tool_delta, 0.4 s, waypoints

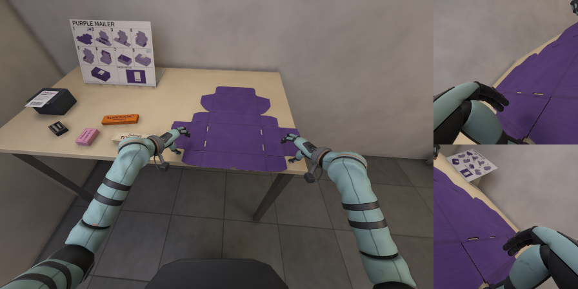R 261 493 362, -22 90 37, -27 -42 86, 60, tips 12 3 105, 17 76 105, 4 76 105. L -128 493 396, 28 90 33, -42 42 -80, 60, tips 13 -2 105, 18 -75 105, 3 -75 105. Base. Head 0 42. Camera 1327, 0 78 62, 100 0 0

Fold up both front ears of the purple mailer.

R506497512500499500501t500500500i500500500m500500500 L506502512500500500499t500500500i500500501m500500500 B499500500 E499500
